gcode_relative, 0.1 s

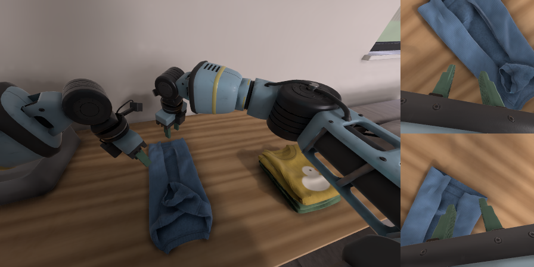R 680 -31 844, 26 9 -96, 68 -73 11, 42. L 553 75 854, 12 -21 -97, -78 -62 4, 42. Base. Head -16 38. Camera 242 -23 1166, 76 -21 -62, -27 -96 0

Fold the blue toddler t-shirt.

T1 G91 G1 X1.0 Y-2.2 Z-0.4 A-0.5 B0.3 C3.1 S41.8
T2 G91 G1 X11.6 Y-0.1 Z-1.7 A0.9 B-0.1 C-3.0 S42.5
